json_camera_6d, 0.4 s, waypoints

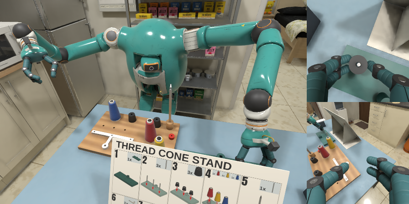R -414 -99 630, 54 81 -23, -79 39 -47, 34, tips 0 -26 146, 12 25 147, -12 25 147. L 335 226 545, 7 98 17, -100 8 -2, 29, tips 0 25 145, 12 -20 146, -12 -22 147. Base. Camera 1409, -4 -80 -60
{"right": {"position": [-0.414, -0.099, 0.630], "rotation": [0.293, -0.432, -0.853, -0.792, 0.390, -0.470], "gripper": 0.034, "thumb": [0.000, -0.026, 0.146], "index": [0.012, 0.025, 0.147], "middle": [-0.012, 0.025, 0.147]}, "left": {"position": [0.335, 0.226, 0.545], "rotation": [0.031, 0.167, -0.986, -0.997, 0.076, -0.018], "gripper": 0.029, "thumb": [0.000, 0.025, 0.145], "index": [0.012, -0.020, 0.146], "middle": [-0.012, -0.022, 0.147]}, "base": [0.000, 0.000, 0.000]}

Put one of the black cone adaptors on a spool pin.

{"right": {"position": [-0.414, -0.099, 0.630], "rotation": [0.293, -0.433, -0.853, -0.792, 0.390, -0.470], "gripper": 0.034, "thumb": [0.000, -0.026, 0.146], "index": [0.012, 0.025, 0.147], "middle": [-0.012, 0.025, 0.147]}, "left": {"position": [0.336, 0.250, 0.564], "rotation": [0.023, 0.168, -0.986, -0.997, 0.071, -0.011], "gripper": 0.014, "thumb": [0.000, 0.017, 0.143], "index": [0.012, -0.014, 0.145], "middle": [-0.012, -0.014, 0.145]}, "base": [0.000, 0.000, 0.000]}
